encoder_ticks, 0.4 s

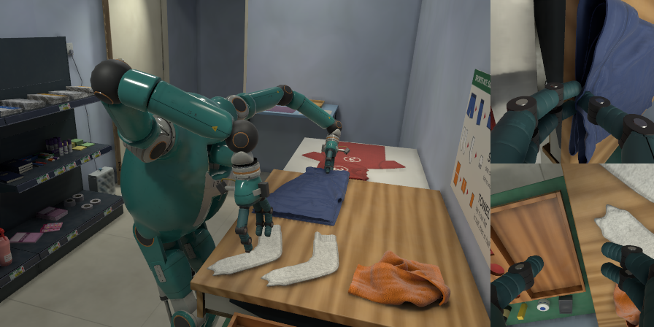R joints -12 135 18 106 124 -57 -65, 449 -382 1022, 18 1 -98, 1 100 1, 59, tips 0 -38 146, 12 37 147, -12 38 146. L joints 59 97 -87 63 -13 79 -127, 371 538 872, 13 -70 -70, 12 -69 71, 0, tips 0 13 146, 12 1 146, -12 -1 147. Torso joints 456. Base. Camera 776 -1109 1476, -42 85 -33, 89 45 3
1910,3583,2252,3252,3454,1401,1305,59,0,-38,146,12,37,147,-12,38,146,2715,3154,1059,2761,1898,2948,599,0,0,13,146,12,1,146,-12,-1,147,456,0,0,2048

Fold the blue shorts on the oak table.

1911,3583,2252,3253,3454,1401,1305,59,0,-39,146,12,37,147,-12,38,147,2707,3137,1062,2697,1901,2993,583,0,0,-13,131,12,19,135,-12,19,135,456,0,0,2048
